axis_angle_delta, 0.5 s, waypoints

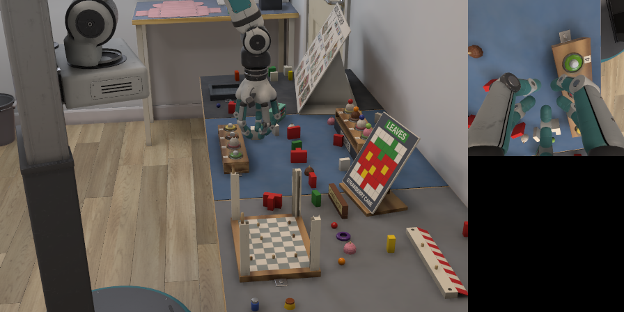R 448 -88 95, 0 0 -100, -11 99 0, 35, tips 0 -25 146, 24 -7 147, 15 21 147, -15 20 147, -24 -8 147. Base. Camera -121 -1567 756, 29 86 -42, 94 -33 -3

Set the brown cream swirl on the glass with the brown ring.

position: 10.2 -12.1 -3.7; rotation: -0.02 0.03 1.00 5.8; gripper: 3.5; thumb: 0.0 0.0 0.1; index: 0.0 0.0 0.0; middle: 0.0 0.0 0.0; ring: 0.0 0.0 0.0; little: 0.0 0.0 0.0
base: 0.0 0.0 0.0
